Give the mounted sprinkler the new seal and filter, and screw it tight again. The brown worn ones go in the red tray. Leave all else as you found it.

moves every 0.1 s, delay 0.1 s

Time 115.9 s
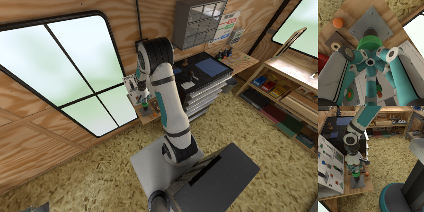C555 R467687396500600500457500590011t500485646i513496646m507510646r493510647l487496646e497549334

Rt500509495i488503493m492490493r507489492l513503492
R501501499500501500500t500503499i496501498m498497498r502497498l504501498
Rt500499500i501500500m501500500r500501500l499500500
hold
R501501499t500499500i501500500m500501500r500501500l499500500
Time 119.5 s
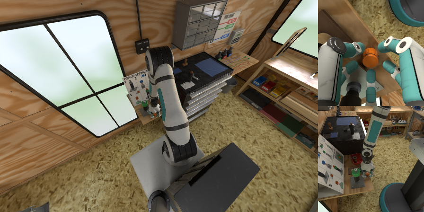C555 R489721383500600500414500450043t500471647i530491646m517524647r483524647l470490646e500563350

Rt500505500i496501500m497496500r503496500l505501500
Rt500505500i496501500m497496500r503496500l505501500
Rt500505500i496501500m497496500r503496500l505502500
Rt500505500i496501500m497496500r503495500l505502500
Rt500505500i496501500m497495500r503495500l505502500
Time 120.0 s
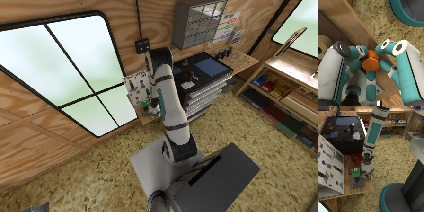C555 R489723383500600500413500450029t500478647i524492646m513519647r487519647l476492647e499564351

Rt500506500i496502500m497495500r503495500l505502500
Rt500500499i496502500m499499499r500499499l505501500
Ri495502500l501500500
R501499500i495501500l500500499
R501494500t500506498i496501498m496495497r504494497l506502497
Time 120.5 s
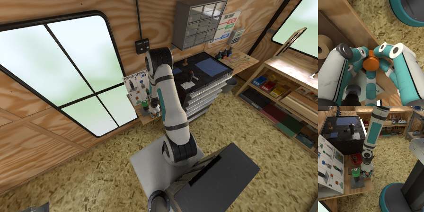C555 R489723383500600500413500450025t500480647i520494647m512517647r488517647l481494648e499564351

R500486500500498500500t500511496i490503494m492488494r509488494l514505493
R500474499500490500500t500513494i487504491m490485491r511485491l518506490
R499463500500482500500i486504492l517506491
R498454501500473501500
R495450503500466500500t500512494i486505492m489486491r510485491
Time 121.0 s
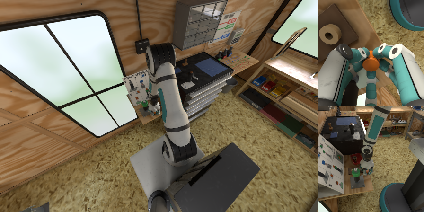C555 R489712383500600500422500438022t500482647i518494646m511515647r489516647l482494647e501556344

R491450506500462500500t500514493i484506490m488484489r511483489l518506489
R485452508499460500500t500515492i482506489m487482488r512481487l520507488
R477459512499461500500t500516491i481507488m487481487r513480486l521507487
R471468516499463500500l521508487
R468477518500468500500
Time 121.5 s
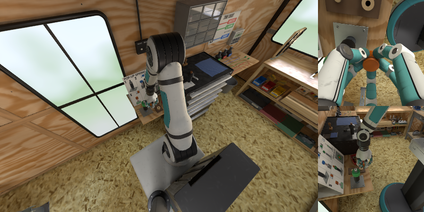C555 R481686388500600500481500402021t500482647i518494646m511515647r489516647l482494647e503543329

R469483518500474500500
R478492513500483500500
R487499508500490501500
R495501504t500513493i484506490m489484489r510483489l518507489
R499500501t500511495i487505493m490487492r508485491l515506492
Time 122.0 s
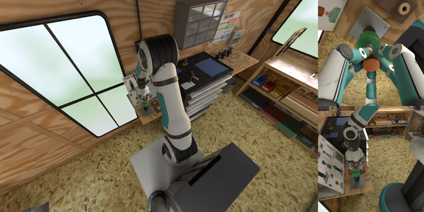C555 R467679395501600500524500403021t500482647i518494646m511515647r489516647l482494646e499545330

hold
hold
R502504500
R502508501
R502510500
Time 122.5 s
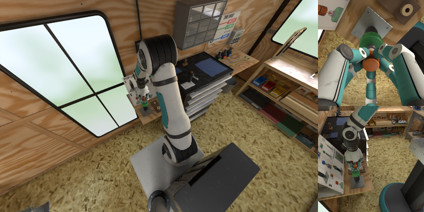C555 R467680396500600500524500403022t500482647i518494646m511515647r489516647l482494647e498546331

R501509499
R501508499
R501506500
R501504500
R501503499
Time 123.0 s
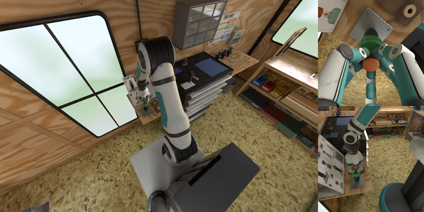C555 R467686396500600500524500403022t500482647i518494646m511515647r489516647l482494647e497548333

R501502499500503500500t500512494i486505492m490485490r510484490l516507490
R501502500500508500500t500513493i484506491m489483489r511482489l518508489
R501502499500518500500t500515492i482506489m488481487r512480487l520508487
R501501499500529500500i481507488m487481486r512479486l521508487
R502501499500540500500
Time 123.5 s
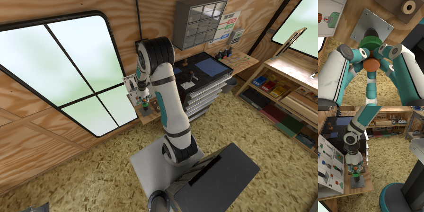C555 R467686396500600500511500401021t500483647i518495646m511515647r489516647l482495646e497549334

R502501499500548500500m487481487
R501501499499551500500
R501501499499552500500
R501501499500552500500
R501501499500552500500
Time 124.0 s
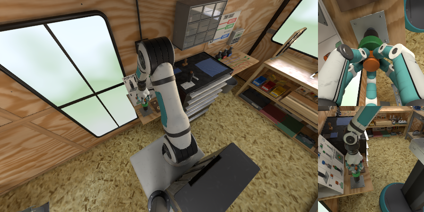C555 R467686396500600500431500428021t500483647i518495646m511515647r489516647l483495646e497549334

R501501499500552500500
R501501499500552500500
R501501499500551500500
R500501499500551500500
R500501499500552500500
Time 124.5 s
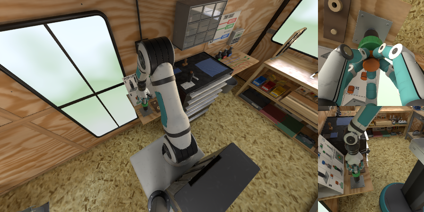C555 R467686396500600500401500517021t500483647i518495646m511515647r489516647l483495646e497549334

R500501499500552500500m486482486r511479486
R500501499500552501500
R500501499500551501500
R500501499500551500500
R500501499500552500500
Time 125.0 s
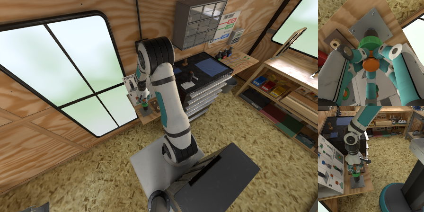C555 R467686396500600500459500591021t500482647i518495646m511515647r489516647l482494646e497549334

R500501500500552500500
R500501500500552500500
R500501500500552500500
R501501500501551500500
R501501500501551500500
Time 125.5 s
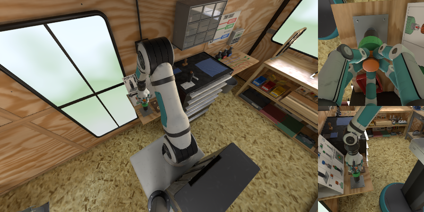C555 R466686396500600500552500585021t500482647i517495646m511515647r489516647l482494647e497549334

R501501500500552500500
R501501500500552500500
R501501500501552500500
R501501500501552500500i482508488m488481487l520510487
R501501500500551500500
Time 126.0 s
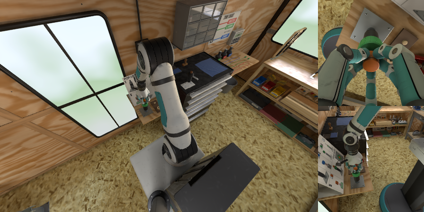C555 R467686396500600500599500514021t500483647i517495646m511516647r489516647l482494647e497549334

R501501500500551500500
R501501500500546500500
R501501499501538500500
R501501499501525500500
hold
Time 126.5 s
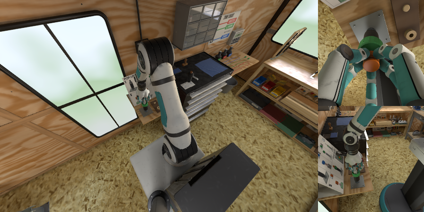C555 R467686396500600500568500426021t500483647i518495645m511515647r489516647l482495646e497549334

hold
Rt500514493i484506490m488483489r510481488l518508489
Rt500506497i492503496m494492496r505491495l509504496
R501501500499499500500t500499500i500500501m500499500r500500501l500500501
Ri501500500m500500499r499500500l499500500
Rt500499500r500500499
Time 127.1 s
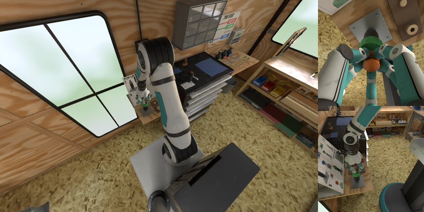C555 R467686397500600500562500421024t500482647i519495646m512517648r488517648l481494647e497549334

R501502499500498500500t500499500i501500499m500500499r500500499l499500499
R501501499501488500500t500498499i502499499m501501499r499501499l498500499
R501500499501476500500t500493500i506498500m504504500r497504500l495498500
R501500499500463500500t500492500i508497501m506506500r495506500l492497500
R501499499500454500500t500494500i506497501m505505500r496504500l494498500
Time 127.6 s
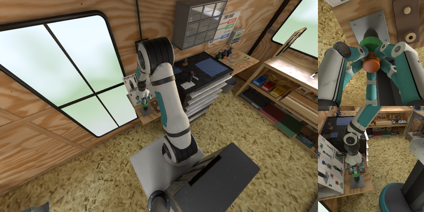C555 R467687396500600500580500440031t500477647i522494645m514519646r486520647l478493647e497549334

R501499499500452500500i503498501m502502500r498502500l497499500
R501499499500451500500i500499500
R501499500500451500500m499499500
R501499500500451500500i499500500r500499500
R501499499500451500500
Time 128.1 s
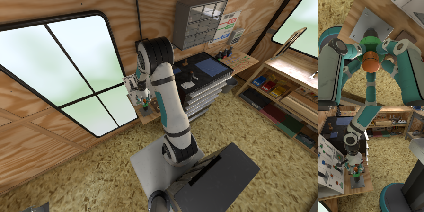C555 R467687396500600500596500528039t500473646i527491646m517522646r484523647l473492647e497549334

R501499499500451500500
R501499500499450500500
R502499500499450500500
R502499499500451501500
R501499499500451501500
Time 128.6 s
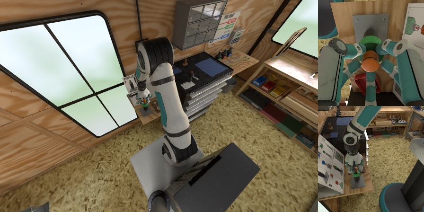C555 R467687396500600500533500594039t500473646i526491646m516522646r484522647l473492647e497549334

R501499499500451500500
R501499500500451500500
R501499500500451500500
R501499499500452500500
R501499499500458500500
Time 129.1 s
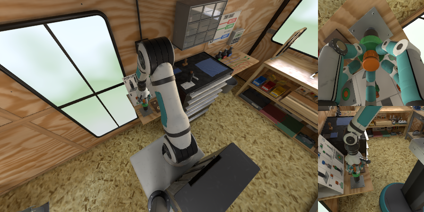C555 R467687396500600500443500582039t500473646i526491646m516522646r484522647l473492647e497549334

R501499499500466500500
R501499499500481500500
R501499499500494500500
hold
hold
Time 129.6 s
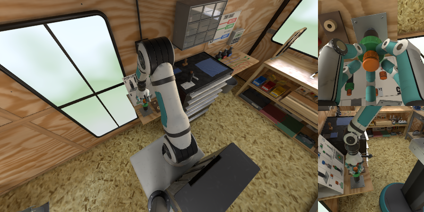C555 R467686396500600500415500553039t500473646i526491646m516522646r484522647l473492647e497549334

Rt500503500i497501500m498498500r503497500l503501500
Rt500505500i496502500m497496500r504496500l505501500
Ri496502500r504495500
Rt500505500i495502500m497496500r504495500l505501500
Rt500505500i495501500m497496500r504495500l505502500
Rt500505500i495501500m497496500r504495499l505502500
Rt500499500i495501500m497496500r500499499l505502500
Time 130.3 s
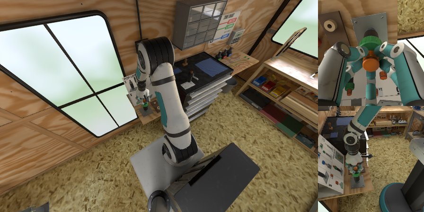C555 R467686396500600500415500553026t500479647i520494647m513517647r488517648l479493647e497549334

Rt500502499i498500499m499499499r502497498l502500499
Rt500507496i491503495m494492495r507490494l509503495
Rt500513494i485505491m490487491r512484490l516505491
Rl515505491
Rm491488492
R501499500500507500500r511486491
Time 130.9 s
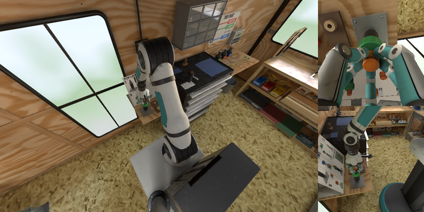C555 R467686396500600500415500553022t500481646i518494646m511515646r489515647l482494646e497549334

R501499500500521500500
R501499499500534500500
R501499499500543500500i484505491m489488491r511485490l514504492
R501499499500547500500t500513494i483505490m488486490r512483489l517505491
R501499500500548500500t500514492i481506488m487484488r513482487l518505489
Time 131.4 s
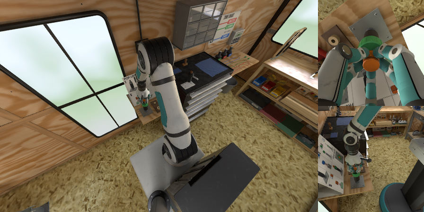C555 R467687396500600500448500586022t500481646i518494646m512515646r489515647l482495646e497549334

R501499500500549500500t500515492i480506488r514481487l519506488
R501499499501549500500
R501499500501549500500m487484488
R501499500500549500500
R501499500500549500500
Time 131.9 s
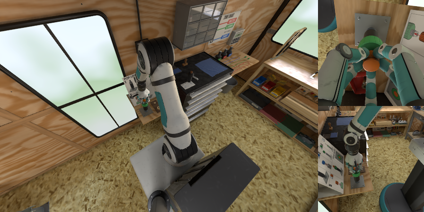C555 R467687396500600500538500593021t500481646i518494646m512515646r489515647l483495646e497549334

R501499500500549500500
R501499500500549500500
R501500500501549500500
R501500500501549500500
R501499500500549500500
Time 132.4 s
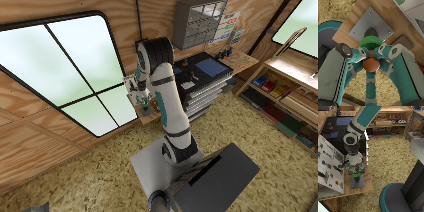C555 R467687396500600500597500524021t500481646i518494646m512515646r489515647l483495646e497549334

R501500500500550500500
R501500500500550500500
R501500500500545500500
R501500500500538500500m486484488r515482487l519505489
R501500500501527500500
